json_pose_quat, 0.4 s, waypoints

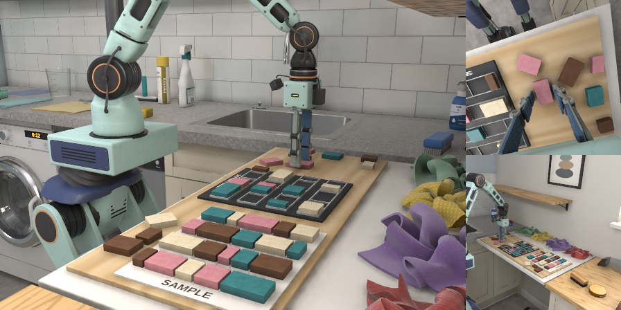R 478 139 38, 0 0 -100, 3 100 0, 47. Base. Camera 827 -864 325, -45 85 -26, 88 47 0
{"arm": {"position": [0.478, 0.139, 0.038], "rotation": [0.002, 0.016, 1.000, 0.000], "gripper": 0.047}, "base": [0.000, 0.000, 0.000]}

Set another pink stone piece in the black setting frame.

{"arm": {"position": [0.478, 0.139, 0.036], "gripper": 0.030}}
